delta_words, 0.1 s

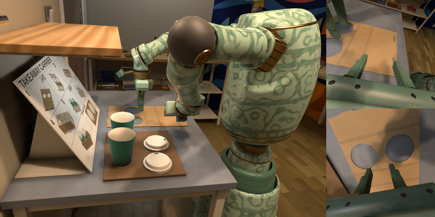R -66 386 889, 0 100 -1, -18 1 98, 41. L 75 380 827, -14 57 81, 99 -1 17, 62. Base. Camera 437, 3 40 92, 100 -8 0

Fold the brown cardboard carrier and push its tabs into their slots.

R left 11 down 4 away 1 tipaway 0 L left 4 down 14 away 10 tipaway 0 B500500500
